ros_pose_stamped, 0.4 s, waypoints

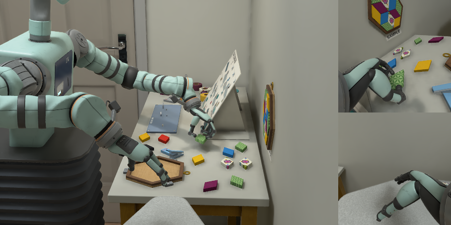R 421 -462 203, 22 36 -91, 85 -53 0, 81, tips 13 -10 103, 18 89 104, 3 90 105. L 528 131 39, -12 -41 -90, -96 28 1, 20, tips 14 -16 90, 14 -60 91, 5 -36 57. Base. Camera 562 -1456 705, -9 94 -34, 100 8 -2
right_pose: {position: {x: 0.4213, y: -0.4624, z: 0.2030}, orientation: {x: -0.854, y: -0.473, z: -0.189, w: 0.104}}
right_gripper: {position: 0.0806}
right_thumb: {thumb_x: 0.0126, thumb_y: -0.0103, thumb_z: 0.1033}
right_index: {index_x: 0.0178, index_y: 0.0890, index_z: 0.1043}
right_middle: {middle_x: 0.0034, middle_y: 0.0896, middle_z: 0.1053}
left_pose: {position: {x: 0.5276, y: 0.1306, z: 0.0387}, orientation: {x: 0.587, y: -0.780, z: 0.129, w: 0.177}}
left_gripper: {position: 0.0201}
left_thumb: {thumb_x: 0.0136, thumb_y: -0.0158, thumb_z: 0.0903}
left_index: {index_x: 0.0144, index_y: -0.0605, index_z: 0.0914}
left_middle: {middle_x: 0.0049, middle_y: -0.0364, middle_z: 0.0568}
base: {forward: 0.0000, left: 0.0000, turn_left: 0.000}

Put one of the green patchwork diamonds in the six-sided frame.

right_pose: {position: {x: 0.4212, y: -0.4624, z: 0.2030}, orientation: {x: -0.854, y: -0.473, z: -0.189, w: 0.104}}
left_pose: {position: {x: 0.4634, y: 0.0780, z: 0.0481}, orientation: {x: 0.486, y: -0.847, z: 0.098, w: 0.194}}
left_gripper: {position: 0.0051}
left_thumb: {thumb_x: 0.0137, thumb_y: -0.0187, thumb_z: 0.0895}
left_index: {index_x: 0.0143, index_y: -0.0554, index_z: 0.0904}
left_middle: {middle_x: 0.0049, middle_y: -0.0374, middle_z: 0.0556}
base: {forward: 0.0000, left: 0.0001, turn_left: 0.000}
